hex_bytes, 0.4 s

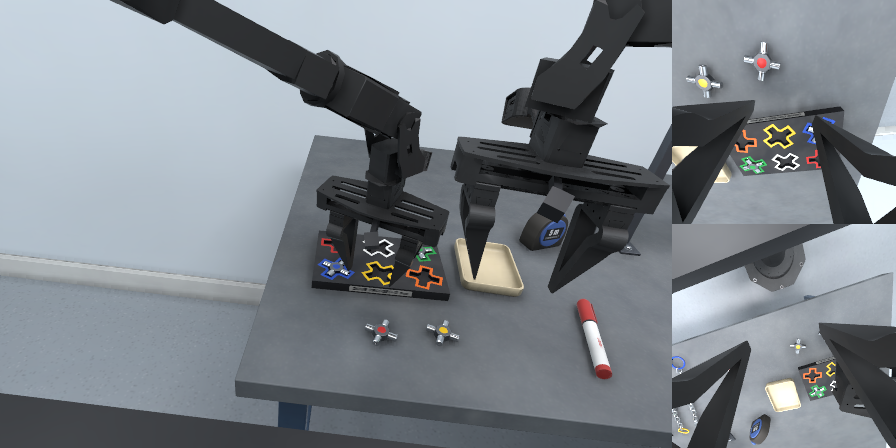R 177 220 301, -4 100 -6, -99 -3 13, 66. L 76 336 439, 4 100 8, -89 0 46, 56. Camera 410, 5 53 85, 100 -9 0

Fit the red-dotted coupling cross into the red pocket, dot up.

8008008008008008000009596258ED7EC76A777275
